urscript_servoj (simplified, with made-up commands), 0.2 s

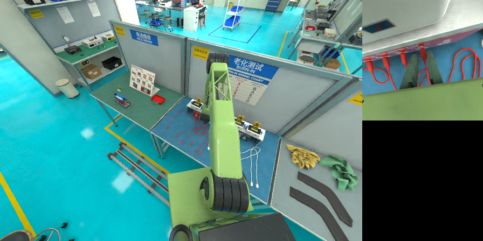R joints 15 73 119 21 -41 9, 751 -238 40, 36 -34 -87, -68 -73 0, 21. Torso joints 974. Base. Head -10 52. Camera 14 181 1088, 61 -11 -79, -17 -99 0
servoj([0.2543, 1.2763, 2.0767, 0.3691, -0.7127, 0.1505])
rq_move(204)
set_torso([0.974])
set_base([0.000, 0.000, 0.0000])
set_head([-0.1732, 0.9073])

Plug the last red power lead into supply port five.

servoj([0.2373, 1.2515, 2.1406, 0.2963, -0.7554, 0.1448])
set_base([0.000, 0.000, 0.0002])
